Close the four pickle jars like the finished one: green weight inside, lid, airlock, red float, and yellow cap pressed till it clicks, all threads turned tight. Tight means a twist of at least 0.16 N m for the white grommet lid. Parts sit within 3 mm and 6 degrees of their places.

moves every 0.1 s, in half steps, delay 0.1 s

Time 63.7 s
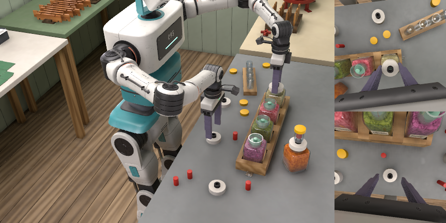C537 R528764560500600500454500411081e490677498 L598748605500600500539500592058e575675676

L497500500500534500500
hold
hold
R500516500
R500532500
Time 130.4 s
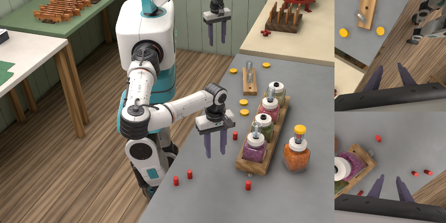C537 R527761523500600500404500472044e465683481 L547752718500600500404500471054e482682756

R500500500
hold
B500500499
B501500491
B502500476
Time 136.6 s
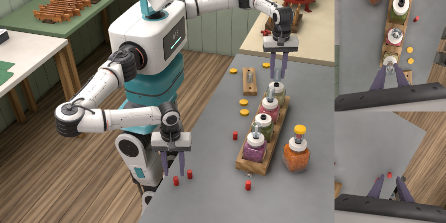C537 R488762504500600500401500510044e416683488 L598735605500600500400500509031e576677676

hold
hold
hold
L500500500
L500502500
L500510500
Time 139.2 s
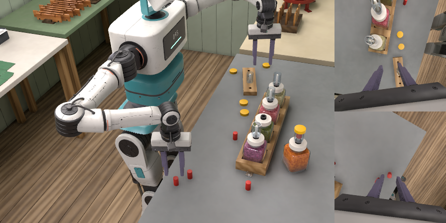C537 R488762503500600500401500510044e416682488 L586734634501600499400501509054e566677706

L472546578
L476550563501500501500
L482554544
L490546524
L497534509
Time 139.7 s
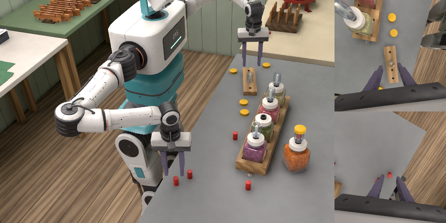C537 R488762504500600500401500510044e416682488 L579748652500600500400500509054e554682723

L500518500
hold
hold
hold
L500522500
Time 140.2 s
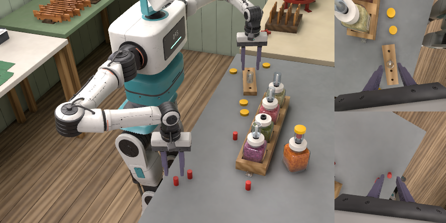C537 R488762504500600500401500510044e416682488 L579752653500600500400500509054e553683723

L500546500
L499560499
L500560500
L500542500
L500522500
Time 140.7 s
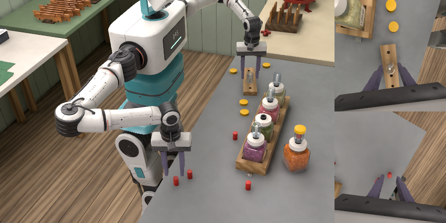C537 R488762504500600500401500510044e416682488 L579765653500600500400500509054e554686723

hold
hold
L501498499500500500460
L501500499500500500460
L500500500500500500460
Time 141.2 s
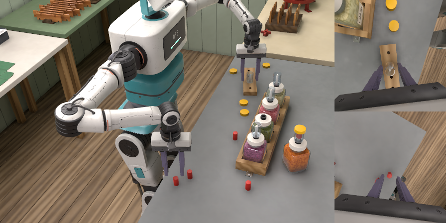C537 R488762504500600500401500510044e416682488 L579767653500600500400500509054e554687722

L500500500500500500460
L500500500500500500469
hold
L500496500
L500474500
L500450500
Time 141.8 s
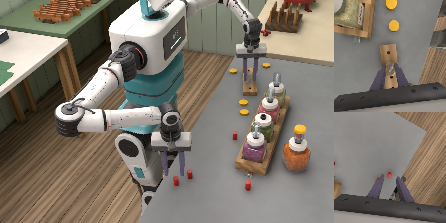C537 R488762504500600500401500510044e416682488 L579766653500600500400500509031e554687722

L498432490e506478497
L498424479e517476483
L498424456
L496428435
L497436419
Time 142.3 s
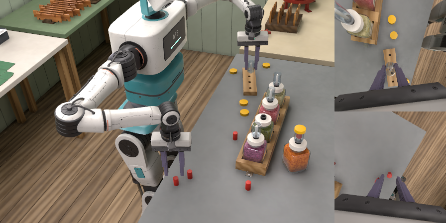C537 R488762504500600500401500510044e416683488 L578747646500600500400500509031e557682720

L497444411
L496454407e548474413
L494460405
L494464402
L496468401
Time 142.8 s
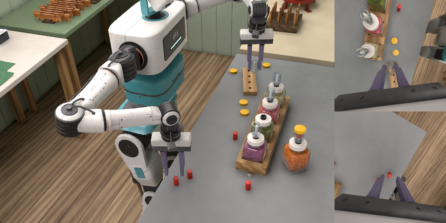C537 R488762504500600500401500510044e416683488 L577733621500600501400500509031e570676697

L496470401
L496470401
L496470401e506476402
L496470401e497472405
L494472400
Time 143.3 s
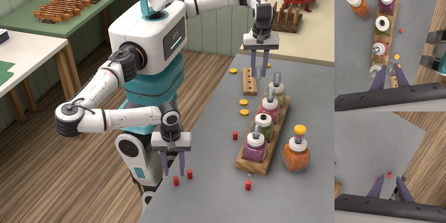C537 R488762504500600500401500510044e416683488 L576725594500600501400499509031e576671670

L494474400
L496480398
L497488397
L497502397
L496520404
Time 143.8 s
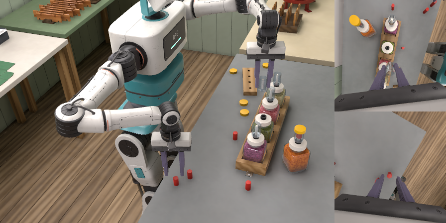C537 R488762504500600500401500510044e416683488 L575719566499600501400499509031e570666642

L498546431e469514437
L501562459
L504554482
L503540494
L500520500
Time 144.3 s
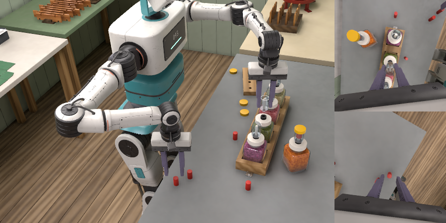C537 R488762504500600500401500510044e416683488 L574731552500600500400500509031e563671626

hold
hold
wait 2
L500508500
L500518500
L501522501
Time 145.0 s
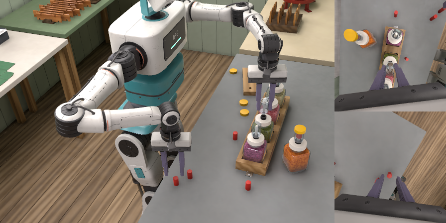C537 R488762504500600500401500510044e416683488 L574734552500600500400500509031e564673626

L501516501
L500508500
hold
hold
R503518500 L500508500
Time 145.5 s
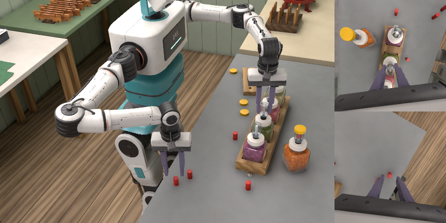C537 R488762504500600500401500510044e416683488 L574737552500600500400500509031e564675627

R504536499 L500516500
R503532497
R500516500
R500506500
R500502500
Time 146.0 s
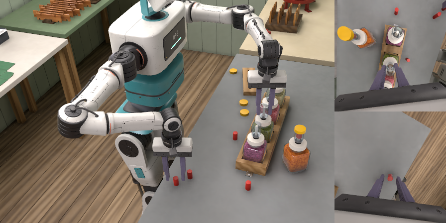C537 R489768503500600500401500510044e418683487 L574739552500600500400500509031e564676627

hold
R500500500500500500460 L500502500500500500517
R500500500500500500460
R500500500500500500460
hold
R500500500500500500475
hold
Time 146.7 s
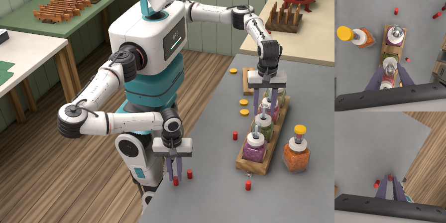C537 R489768503500600500401500510018e418683487 L574739552500600500400500509048e564676627

R500496500 L500496500
R500482500 L500484500
R504466501 L500468500
R527452509 L500452500
R554442516 L497444503
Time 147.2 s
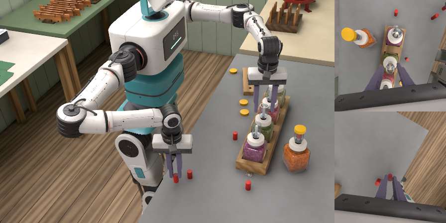C537 R491761504500600500401500510017e419683486 L574733552500600500400500509048e564673626

R574440521 L482456527
R584440526 L464478557500500500496e532482562
R587438528 L450500577
R590440528e602474487 L443518587
R591442527e602468496 L439530591
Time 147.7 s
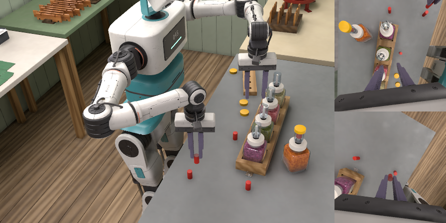C537 R511746510500600500401500510017e439680481 L566728565501600499400501509048e569669638

R591442527 L439534591
R588444527 L439536589
R588444527499500499500 L439538589
R589444525 L441540590
R591444527 L442542589e507516562
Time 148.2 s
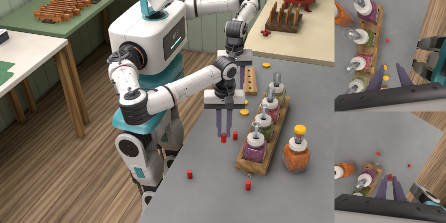C537 R538729518499600500401499510018e472670485 L548738592501600499400501509044e576675662

R592444528 L442548586
R590448528e581468545 L446550579
R585458524e571470547 L460548559
R572472520 L474540536
R543498511 L486524517
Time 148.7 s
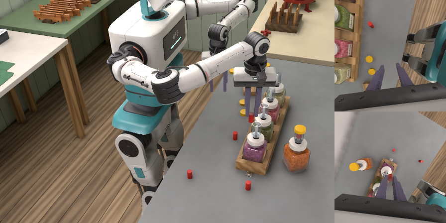C537 R559717525499600500401499510018e490664495 L537749609501600499400501509044e576680672

R514520503 L496508504
R501520499
hold
hold
hold
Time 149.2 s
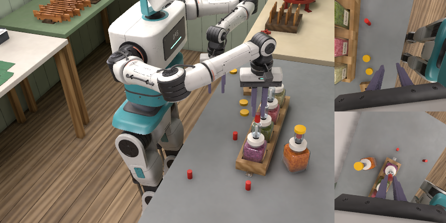C537 R563719526500600500401500510018e495664497 L536751610500600500400500509044e576681673

R497522497 L500500500
R497544497
R500548497
R500538500
R500522500
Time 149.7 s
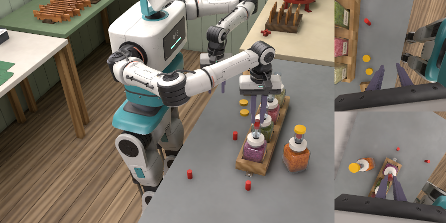C537 R563728526500600500401500510018e494667496 L536751610500600500400500509044e576681673

hold
hold
R500500500500500500514
hold
hold
hold
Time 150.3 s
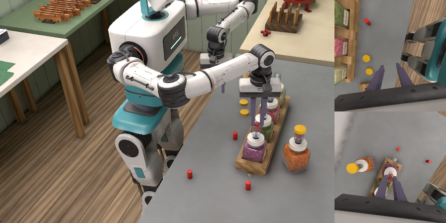C537 R563729526500600500401500510030e494669496 L536751610500600500400500509044e576681673

R500498500
R500486500
R499478496
R491488475
R484508451500500500512
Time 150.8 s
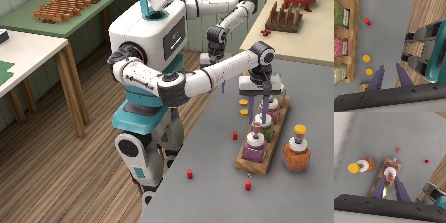C537 R563726525500600500401500510032e494668496 L536751610500600500400500509044e576681673

R479538438
R478562434
R476572432
R478572434
R476574435
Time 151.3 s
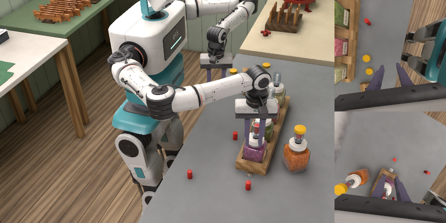C537 R557740508500600500401500510032e485674489 L536751610500600500400500509044e576681673

R479574438e467524485
R482570447
R487564459
R491552478
R497536492
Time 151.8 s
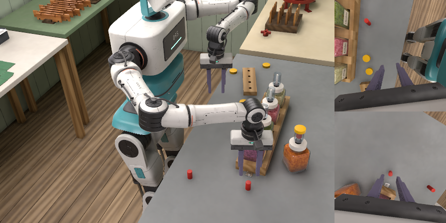C537 R552759494500600500401500510044e478681486 L536751610500600500400500509044e576682673

R500516500
R501504501
hold
hold
R501518501
R501536504
